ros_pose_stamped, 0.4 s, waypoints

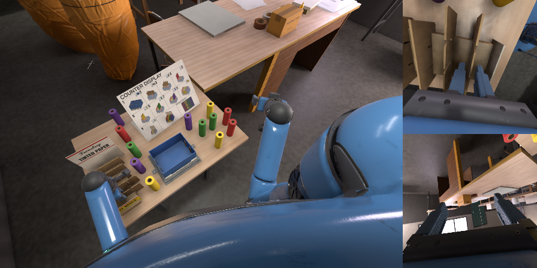R 475 -458 1190, 68 -42 -60, 52 85 0, 94. L 368 268 939, 0 0 -100, -96 -29 0, 22. Base. Camera 94 -23 1755, 48 -17 -86, -34 -94 0
right_pose: {position: {x: 0.4747, y: -0.4577, z: 1.1899}, orientation: {x: 0.242, y: 0.861, z: -0.123, w: 0.430}}
right_gripper: {position: 0.0940}
left_pose: {position: {x: 0.3676, y: 0.2677, z: 0.9390}, orientation: {x: 0.803, y: -0.596, z: -0.001, w: 0.001}}
left_gripper: {position: 0.0216}
base: {forward: 0.0000, left: 0.0000, turn_left: 0.000}

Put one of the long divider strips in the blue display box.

right_pose: {position: {x: 0.4747, y: -0.4576, z: 1.1899}, orientation: {x: 0.242, y: 0.861, z: -0.123, w: 0.430}}
left_pose: {position: {x: 0.3678, y: 0.2677, z: 0.9179}, orientation: {x: 0.800, y: -0.600, z: 0.000, w: 0.000}}
base: {forward: 0.0002, left: -0.0002, turn_left: 0.000}
